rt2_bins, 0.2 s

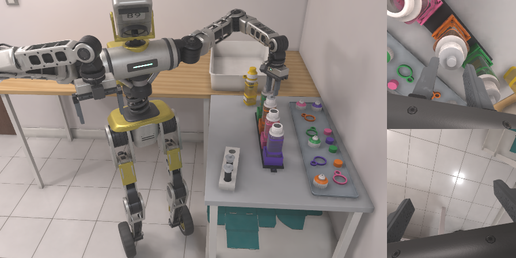R 348 -204 365, 0 0 -100, 0 100 0, 110. L 235 521 215, 0 0 -100, -99 -10 0, 34. Base. Camera 1232 -284 903, -75 32 -58, 41 91 -2

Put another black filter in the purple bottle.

0 128 128 128 128 128 128 0 128 128 136 128 128 128 175 128 128 128
